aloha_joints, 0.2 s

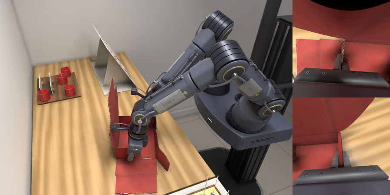R joints -63 67 -44 99 -16 13 67, 536 11 30, 57 -13 -81, -22 -98 0, 11. L joints -1 48 1 87 -31 37 10, 577 186 16, 20 -5 -98, -22 -97 0, 2. Torso joints 473. Base. Camera 669 789 726, -20 -79 -58, -97 24 0
[-0.009, 0.831, 0.017, 1.521, -0.537, 0.650, 0.167, 0.02, -1.106, 1.177, -0.764, 1.723, -0.275, 0.232, 1.177, 0.10, 0.473, 0.000, 0.000, 0.000]

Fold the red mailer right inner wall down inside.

[-0.004, 0.850, 0.015, 1.524, -0.541, 0.634, 0.165, 0.00, -1.083, 1.206, -0.748, 1.720, -0.302, 0.206, 1.211, 0.24, 0.472, 0.000, 0.000, 0.000]
